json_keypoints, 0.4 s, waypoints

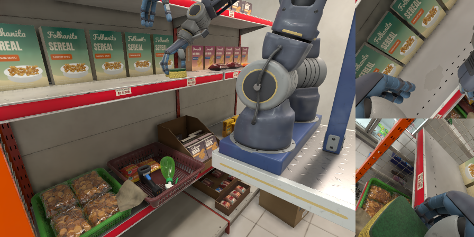R 554 116 1235, 0 0 -100, 46 89 0, 46, tips 13 8 105, 18 66 106, 3 66 105, -11 67 103. L 525 201 1394, 0 0 -100, -100 0 0, 81, tips 13 10 103, 18 -89 104, 3 -89 105, -11 -90 102. Camera 26 607 1281, 69 -65 -31, -69 -72 -4
{"right": {"points": [553.4, 115.6, 1355.3, 538.6, 86.6, 1235.3, 568.8, 145.0, 1235.4], "thumb": [13.1, 8.1, 104.7], "index": [17.7, 66.5, 105.9], "middle": [3.3, 66.4, 105.4], "ring": [-10.7, 67.0, 102.5]}, "left": {"points": [525.5, 200.6, 1514.2, 475.1, 200.7, 1394.2, 575.7, 200.6, 1394.1], "thumb": [12.6, 10.3, 103.3], "index": [17.8, -89.0, 104.3], "middle": [3.4, -89.5, 105.3], "ring": [-10.6, -90.1, 102.1]}}

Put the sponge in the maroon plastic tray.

{"right": {"points": [553.9, 114.8, 1316.7, 542.5, 92.5, 1196.6, 565.9, 137.5, 1196.7], "thumb": [12.5, 14.6, 104.5], "index": [17.7, 62.4, 105.5], "middle": [3.3, 64.8, 105.2], "ring": [-10.6, 64.8, 102.3]}, "left": {"points": [525.9, 200.6, 1474.2, 475.5, 200.6, 1354.2, 576.1, 200.6, 1354.1]}}
